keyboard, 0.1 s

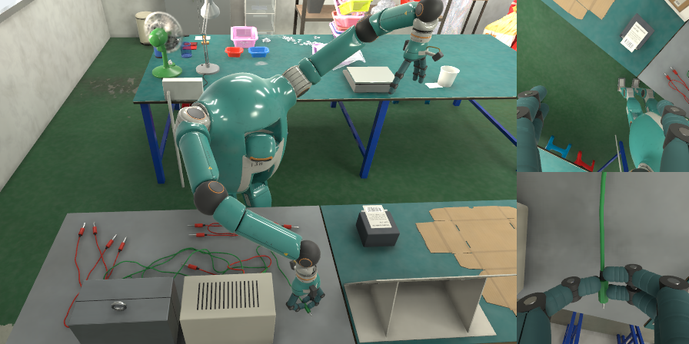R 162 1014 549, 7 99 -11, 89 -1 46, 2, tips 0 -10 129, 12 8 129, -12 10 131. L 501 531 1080, 0 100 0, -79 0 -61, 126, tips 0 75 145, 12 -74 147, -12 -74 147. Base. Camera 1052, 1 65 76, 100 -2 0

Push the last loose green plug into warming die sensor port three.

R> a9 r3 w15 e1 x2
